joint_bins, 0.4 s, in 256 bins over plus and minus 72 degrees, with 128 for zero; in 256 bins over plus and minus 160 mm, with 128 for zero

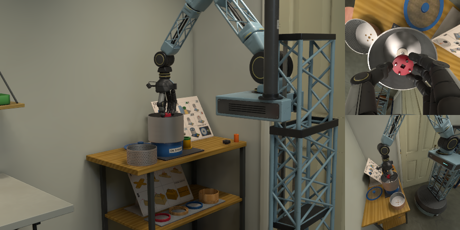R joints 10 37 10 107 -12 36 77, 702 -22 232, 1 -2 -100, 37 -93 2, 52, tips 0 -37 175, 30 23 178, 0 38 178, -30 22 177. Torso joints 638. Camera -914 1641 569, 68 -72 -15, -73 -68 -2

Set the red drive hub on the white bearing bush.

129 129 128 129 128 126 127 62 128 128 128 128 128 128 128 128 128 128 128 128 128
